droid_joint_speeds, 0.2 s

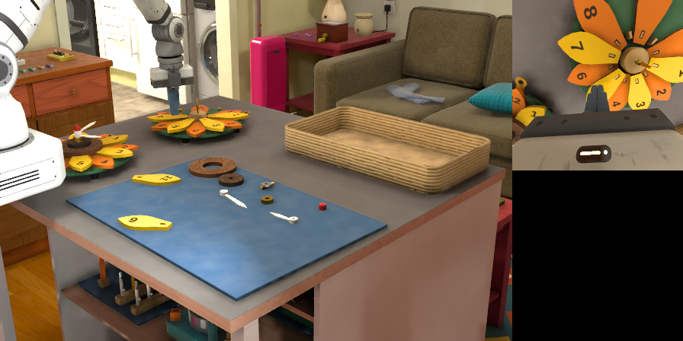R joints -9 46 96 -1 38 -52, 627 90 79, 0 -1 -100, 88 -48 1, 0. Torso joints 546. Base. Camera -577 -1378 625, 67 65 -36, 69 -73 -2

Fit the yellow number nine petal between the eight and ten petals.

[0.31, -0.28, 0.62, 0.00, -0.35, 0.60, 0.64, 0.000, 0.000, 0.000, 0.00]
